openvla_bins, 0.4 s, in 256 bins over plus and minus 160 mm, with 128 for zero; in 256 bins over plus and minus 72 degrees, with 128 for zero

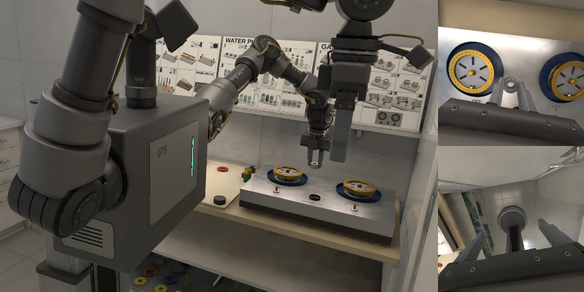R 186 -6 556, -5 95 30, -35 26 -90, 110. L 363 66 1381, 3 90 44, 84 21 -50, 27. Base. Camera 631, 5 -95 -30

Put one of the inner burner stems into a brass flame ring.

128 128 128 128 128 128 255 201 138 99 127 148 134 39 128 128 128
